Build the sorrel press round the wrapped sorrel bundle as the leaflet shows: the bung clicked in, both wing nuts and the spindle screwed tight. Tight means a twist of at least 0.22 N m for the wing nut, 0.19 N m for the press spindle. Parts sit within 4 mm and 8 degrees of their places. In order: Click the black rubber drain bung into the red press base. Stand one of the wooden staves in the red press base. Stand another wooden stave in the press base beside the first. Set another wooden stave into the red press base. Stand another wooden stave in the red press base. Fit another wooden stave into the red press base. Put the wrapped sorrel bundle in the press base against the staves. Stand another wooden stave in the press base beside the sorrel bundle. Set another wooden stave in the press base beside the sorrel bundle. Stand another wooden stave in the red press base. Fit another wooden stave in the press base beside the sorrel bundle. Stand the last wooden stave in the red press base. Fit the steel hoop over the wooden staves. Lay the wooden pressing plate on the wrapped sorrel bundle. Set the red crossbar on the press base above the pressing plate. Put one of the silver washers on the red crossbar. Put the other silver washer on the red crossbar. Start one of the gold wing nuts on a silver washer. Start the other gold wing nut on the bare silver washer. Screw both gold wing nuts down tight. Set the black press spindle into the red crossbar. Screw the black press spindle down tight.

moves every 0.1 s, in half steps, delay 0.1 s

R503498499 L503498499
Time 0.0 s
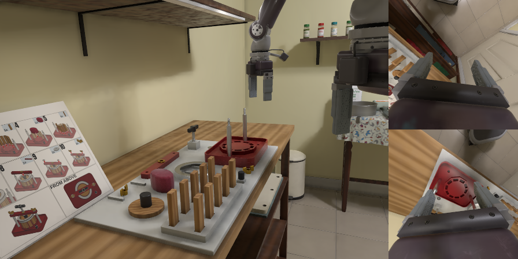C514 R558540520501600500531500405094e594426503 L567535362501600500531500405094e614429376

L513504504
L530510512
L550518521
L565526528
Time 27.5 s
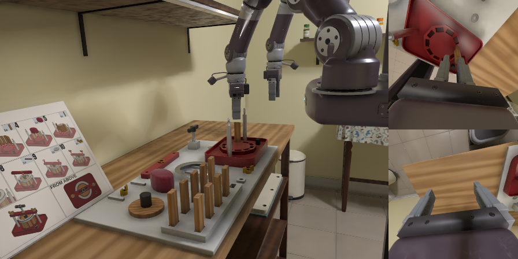C514 R587551589501600499460500408094e602437552 L535556519500600500500500600022e556446474

L472458413498464499500
L472468411498462499505
L472482411498460499500
L472492411498460499507
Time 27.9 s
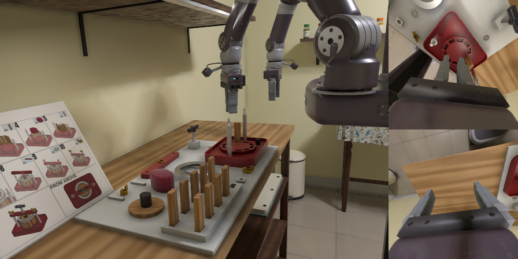C514 R587551589501600499460500408094e602437552 L530548503500600500476500597022e555439464

L472496411497462501500
L473504409497462501500
L471514408500462500500
L470524410500462500503
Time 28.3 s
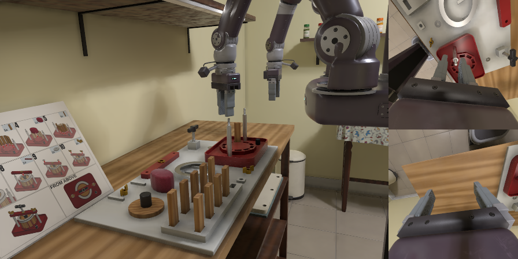C514 R587551589501600499460500408094e602437552 L523548482500600500446500584029e550434452

L470532410497462501500
L471538408497462501500
L471540408497460501500
L474538412497462501500
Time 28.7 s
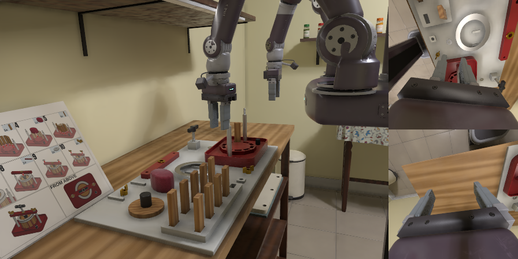C514 R587551589501600499460500408094e602437552 L516556463500600500424500565032e542437445

L475536416499464502500
L477532429499470502500
L484524446497478501500
L490514467497486501500
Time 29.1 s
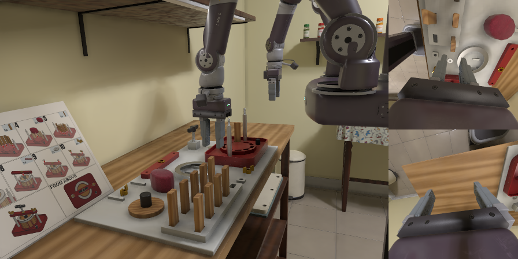C514 R587551589501600499460500408094e603437552 L511563448500600500411500545032e535441438

L497506484
L501502492
L501502496
hold
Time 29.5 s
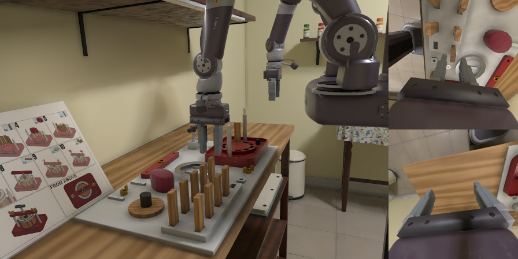C514 R587551589501600499460500408094e603437552 L510564444500600499409500541032e534442437

hold
hold
hold
L503514499500498500500
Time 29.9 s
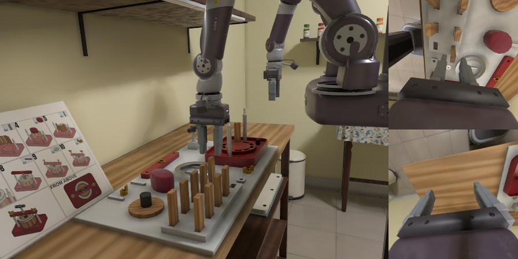C514 R587551589501600500460500408094e602437552 L510565444500600499409500541032e534442437

L503530499
L503534499
L501530498
L501518498
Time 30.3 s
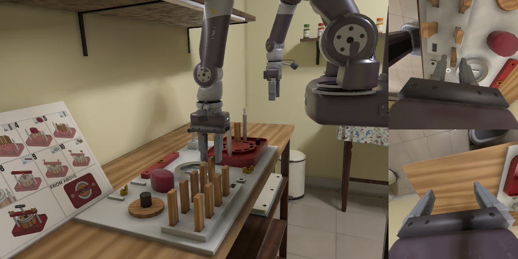C514 R587551589501600500460500408094e602437552 L510571445500600499408500540032e531446438

L503508497
hold
hold
hold
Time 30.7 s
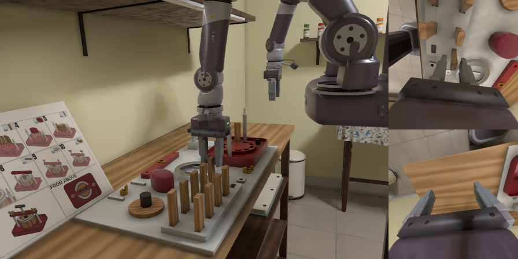C514 R587551589501600500460500408094e602437552 L510573444500600499408500540032e529449438

L501498498500498500468
hold
hold
hold
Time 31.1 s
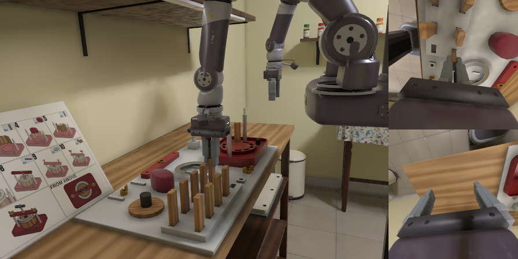C514 R587551589501600500460500408094e602437552 L510573444500600499408500539011e529448438

L501488498
L501468498
L500460506502502501500
L502468520500506500500
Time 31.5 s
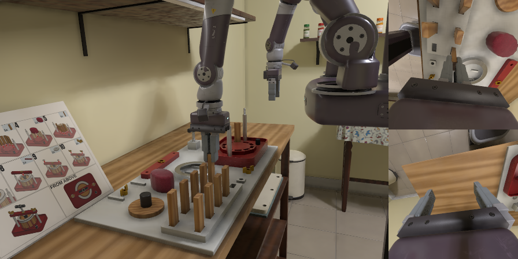C514 R587551589501600500460500408094e602437552 L510568445500600499408500540011e531446438

L499476542500510500500
L497482566500514500500
L500484584501518498500
L502486595503522499500
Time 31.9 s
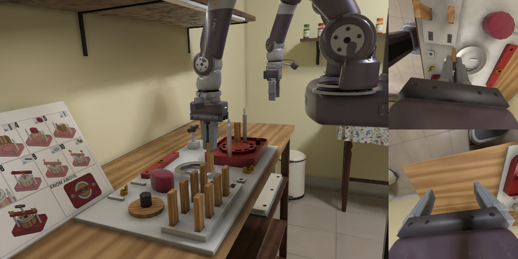C514 R587551589501600500460500408094e602437552 L510563458500600498413500549011e536443445

L507488599503522499500
L511488601503522499500
L518488600503522499500
L522488600502522501500
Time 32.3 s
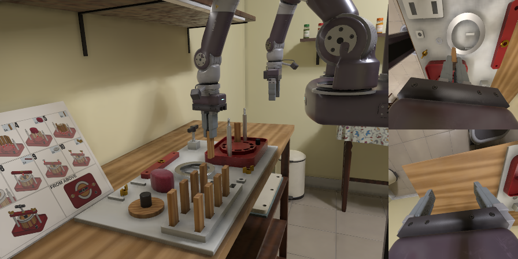C514 R587551589501600500460500408094e602437552 L511561478500600499421501562011e539444454

L527490597502522501500
L531492597503522499500
L536490596503524499500
L541490593503524499500
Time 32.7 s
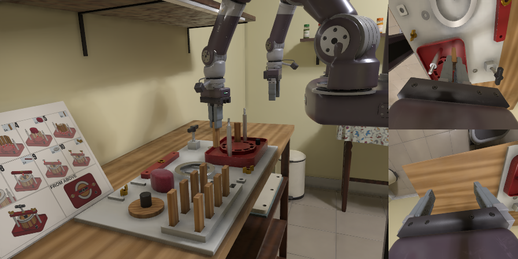C514 R587551589501600500460500408094e602437552 L517559499499600498433501574011e544447465

L545492588503522499500
L547494583503520499500
L540498570503518499500
L532506550503514499500
